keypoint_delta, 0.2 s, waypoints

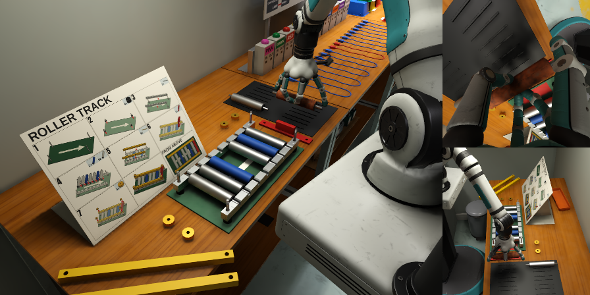R 247 558 954, 0 100 -1, -61 -1 -79, 24, tips 0 -22 144, 89 -29 145, 7 18 144, -7 18 144, -90 -29 145. Base. Camera 662, -1 63 78, 100 1 0

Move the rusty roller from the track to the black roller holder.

R504542506495500488509501513t500530479i500500500m490476484r510476484l500500500 B500501500
